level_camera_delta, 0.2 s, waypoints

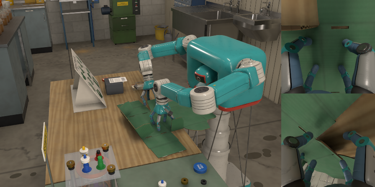R 46 740 1446, 16 90 -41, 92 1 39, 86, tips 0 -50 123, 50 0 123, 0 50 123, -50 0 123. L 84 763 1239, -1 100 0, -39 0 -92, 75, tips 0 47 123, 52 0 122, 0 -41 122, -44 0 122. Base. Camera 777, -1 43 90, 100 3 0

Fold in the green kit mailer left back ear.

R504500487500500500495t500505500i495500500m500496500r504500500 L500512498500500500509t500501501i496500501m500493501r495500501 B500500500
